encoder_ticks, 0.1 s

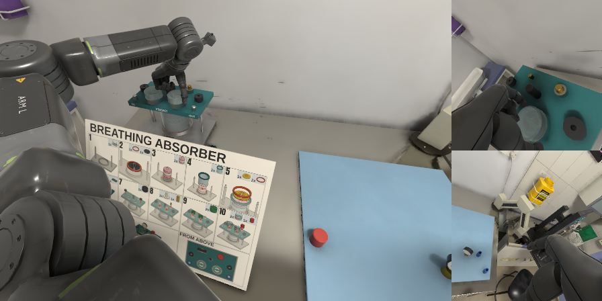R joints 122 65 -61 94 90 -115 28, 365 -386 483, 0 0 -100, 100 0 0, 96, tips 15 -12 123, 21 106 124, 4 106 125, -13 107 122, -28 104 102. L joints 122 76 -121 93 61 -98 101, 411 585 182, 0 0 -100, -2 -100 0, 46, tips 16 -5 124, 15 -88 125, 6 -44 74, -10 -40 66, -21 -39 60. Torso joints 378. Base. Head 41 45. Camera 52 54 550, 53 47 -71, 66 -75 0
3436,2792,1358,3119,3067,743,2368,96,15,-12,123,21,106,124,4,106,125,-13,107,122,-28,104,102,3436,2916,668,3103,2744,936,3198,46,16,-5,124,15,-88,125,6,-44,74,-10,-40,66,-21,-39,60,378,0,0,2048,2517,2561

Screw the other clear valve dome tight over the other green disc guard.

3436,2792,1358,3119,3067,743,2368,96,15,-12,123,21,106,124,4,106,125,-13,107,122,-28,104,102,3401,2821,655,2982,2842,841,3412,45,15,-6,124,15,-88,125,6,-44,73,-10,-40,66,-22,-40,59,378,0,0,2048,2517,2561
